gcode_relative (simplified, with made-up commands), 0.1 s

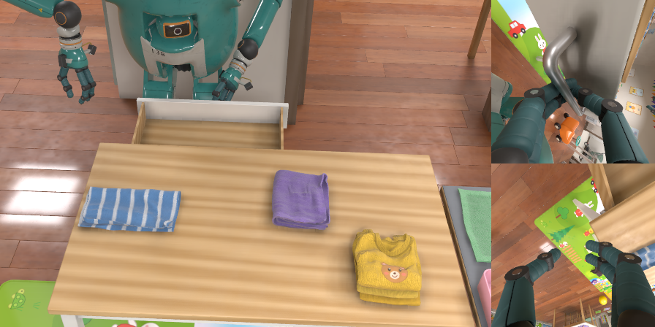R 399 -240 919, 20 0 -98, 49 87 10, 37, tips 0 -28 146, 12 27 147, -12 26 147. L 154 129 701, 71 -45 -54, 46 -30 84, 0, tips 0 4 144, 12 -3 144, -12 -7 146. Base. Camera 1812 270 1993, -73 -1 -68, -4 100 2

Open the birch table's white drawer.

T1 G91 G1 X0.0 Y0.0 Z0.0 A0.0 B0.0 C0.0 S37.7
T2 M100 (thumb) 0.0 1.7 -1.0
T2 M100 (index) 0.0 -2.1 0.1
T2 M100 (middle) 0.0 -1.2 -0.7
